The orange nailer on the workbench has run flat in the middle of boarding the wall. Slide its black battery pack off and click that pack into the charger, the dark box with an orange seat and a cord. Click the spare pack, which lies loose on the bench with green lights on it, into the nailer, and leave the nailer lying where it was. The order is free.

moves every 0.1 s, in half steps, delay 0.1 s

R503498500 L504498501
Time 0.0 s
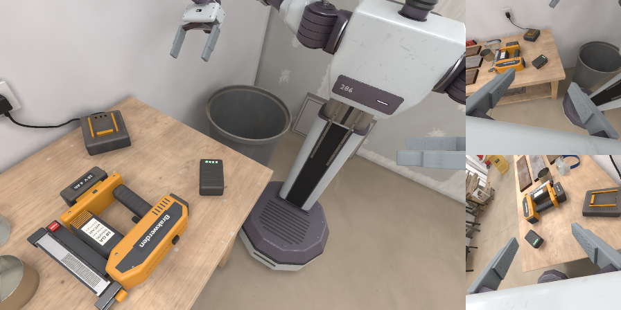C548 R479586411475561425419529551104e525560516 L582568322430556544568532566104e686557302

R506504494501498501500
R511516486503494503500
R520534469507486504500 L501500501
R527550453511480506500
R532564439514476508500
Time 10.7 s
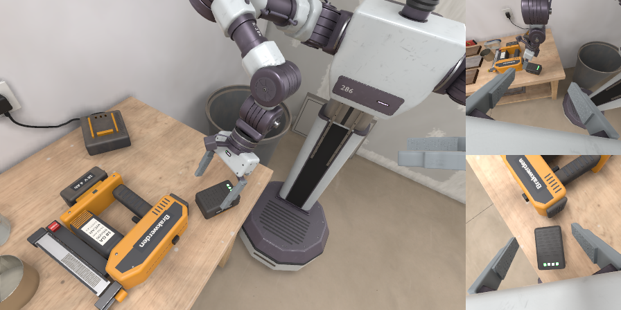C548 R501634334463588469434499575104e497537393 L582568321430556544568532567104e686557302

R422484437508472491500e480524520
R425496437508474491500e493530496
R426510438507474493500
R429524438506476494500
R436530445504480496500
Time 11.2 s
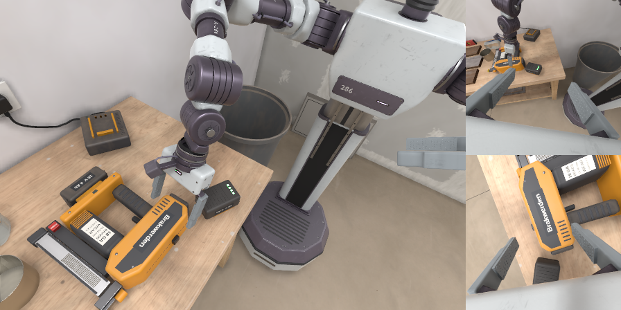C548 R480633317478593469418500557104e493543397 L582568321430556544568532567104e686557302

R453526459504486499500
R470518473503492500500
R487508487501496499500
hold
hold
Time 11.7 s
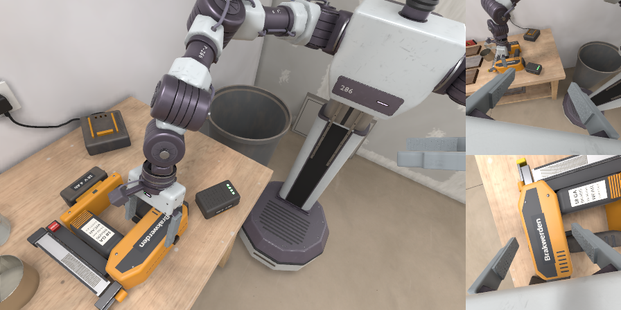C548 R470638308484594470413500549104e497549387 L582568321430556544568532567104e686557302

hold
hold
hold
R503500503
R503500503
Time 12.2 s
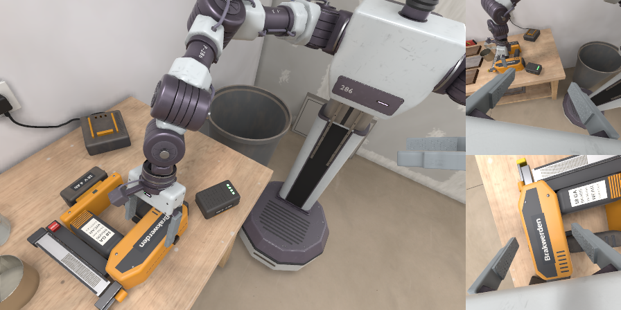C548 R471638308484594470413500549104e498550387 L582568321430556544568532567104e686557302

R503500503
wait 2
R501506501
R500516500
R499528499
R499538496499498501500
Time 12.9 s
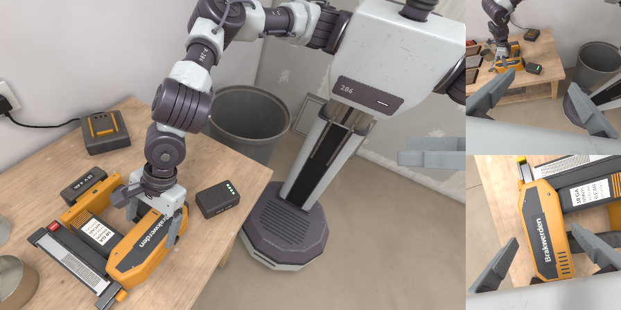C548 R471640308484594470413500549104e498551386 L582568321430556544568532566104e686557302

R497546494
R497550494
R497548494500500500500
R497544494
R497536494
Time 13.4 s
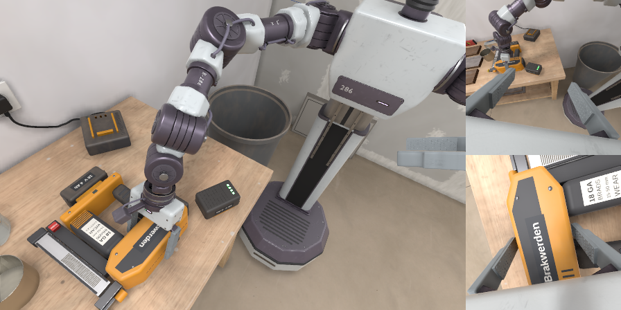C548 R470652306483594470412500548104e500560382 L582568321430556544568532567104e686557302

R499528496
R500518500
R501510501
R500504503
hold
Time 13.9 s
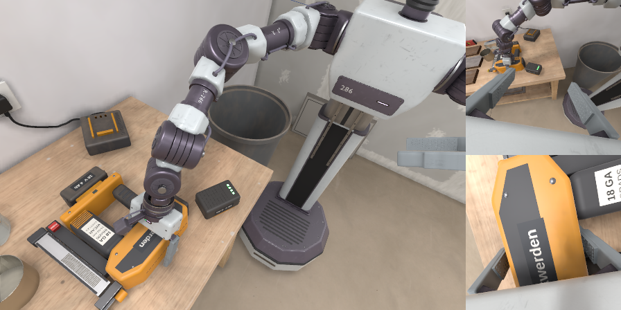C548 R469659304483594470412500548104e502566380 L582568321430556544568532567104e686557302

hold
R503498503500500500460
R503498503500500500460
R501498504500500500460
R501498504500500500460
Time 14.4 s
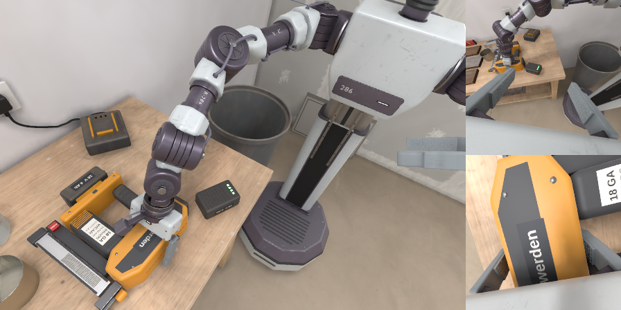C548 R469660304483594470412500548095e502566379 L582568321430556544568532567104e686557302

R501498504500500500460
R507496501500500500460
R507496501500500500490
R507496501500500500490
R507496501500500500490
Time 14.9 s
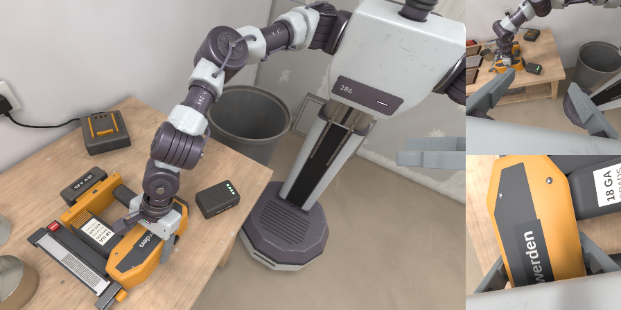C548 R468660305483594470413500548086e502566379 L582568322430556544568532567104e686557302

hold
hold
hold
R507486501
R507476501
R506454500
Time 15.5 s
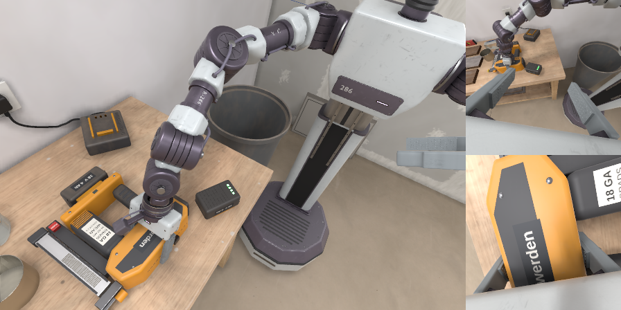C548 R468660305483594470413500549086e502566380 L582568321430556544568532567104e686557302

R506430503500498500500
R509410511501494504500
R513400521503488514500
R523374539503480520500
R536374549500472520500
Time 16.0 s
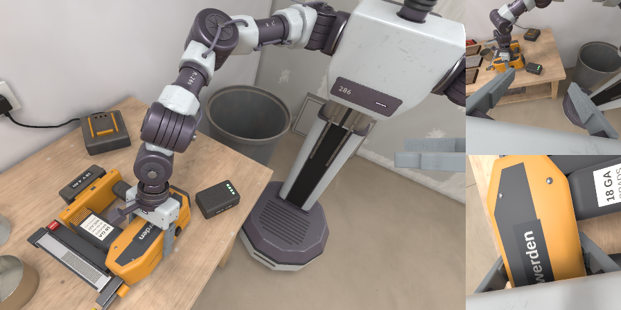C548 R471650306492594467411508545086e497558386 L581568321430556545568531567104e686557302

R541384558499466518500 L503498506504498499500
R546400562500464517500 L492500503510496496500
R544406558499462516500 L476502502518494490500
R544412555499462518500 L466502500524492484500
R549420556496462518500 L459502499530490481500
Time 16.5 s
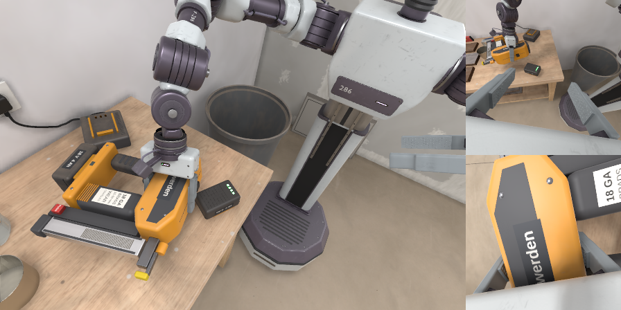C548 R482628321502593463402509516086e488542407 L578568321431556547567524570104e683557301

R550424558493462518500 L459500499532490481500
R549430559493462518500 L459500502531488483500
R550430558492464517500 L458498503531488483500e439490496
R549430556490464518500 L458500500530488481500e443484498
R549430559487462518500 L456500499531488480500e439484499
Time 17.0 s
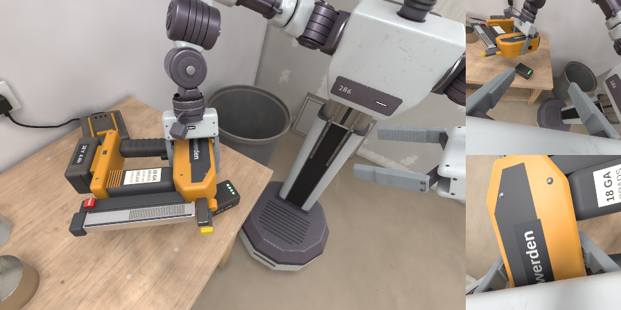C548 R495617337516592464402509481086e485537425 L565569320436552557562491578104e667556299

R547430558487460518500 L458500500532490481500e432496501
R547432558487462518500 L456500499531490483500
R547434555486462517500 L456500499531488483500
R547434555483462517500 L458498500532488481500
R550434558482462516500 L456498502532488481500e438488512
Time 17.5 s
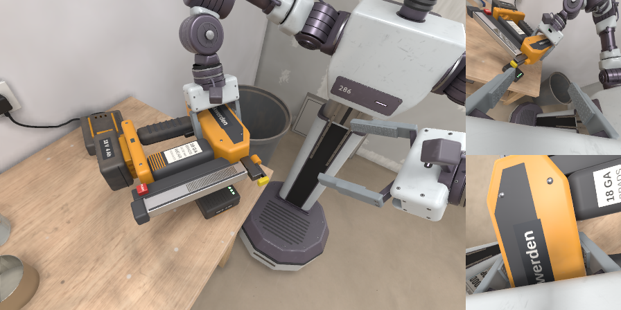C548 R508606354528591470415509449086e485535439 L552570319439546565549458576104e652554299

R550432558482462516500 L456498502530490481500e438484512
R549432559480462514500 L462496505530488481500
R549434556479462513500 L466498506531488483500
R549436556479462513500 L472498509532488481500
R549436556477460511500 L473498510532490481500
